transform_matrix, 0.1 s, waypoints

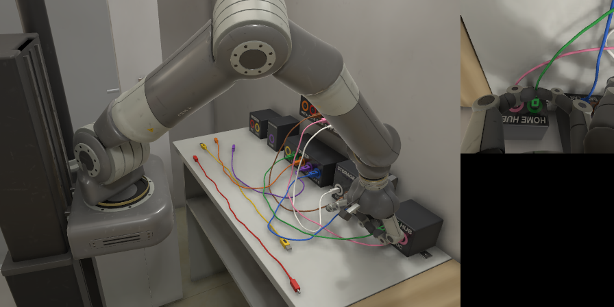R 651 -97 41, 27 9 -96, -23 97 2, 0, tips 0 -14 158, 30 126 155, 0 8 160, -30 126 155. Camera 123 -699 648, 22 85 -47, 97 -25 0
matrix: -0.935 -0.234 0.265 0.651 -0.219 0.972 0.086 -0.097 -0.278 0.023 -0.960 0.041; gripper: 0.000; thumb: 0.000 -0.014 0.158; index: 0.030 0.126 0.155; middle: 0.000 0.008 0.160; ring: -0.030 0.126 0.155

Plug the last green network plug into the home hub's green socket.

matrix: -0.936 -0.223 0.271 0.653 -0.208 0.975 0.083 -0.095 -0.283 0.021 -0.959 0.041; thumb: 0.000 -0.012 0.157; middle: 0.000 0.003 0.157
